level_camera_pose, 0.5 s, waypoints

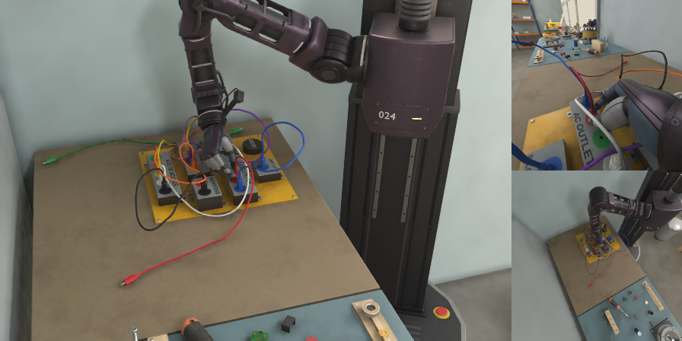R -55 781 1192, 57 77 -29, -45 -1 -89, 0, tips 11 30 104, 14 48 105, 6 38 53, -9 36 47, -18 35 43. Base. Camera 829, -1 55 84, 100 1 0
R486695548557577471455499411000t500500500i500500500m500500500r500500500l500500500 B500500500

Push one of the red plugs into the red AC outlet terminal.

R486696548562577485476500403000t505531483i507468480r500499500l500499500
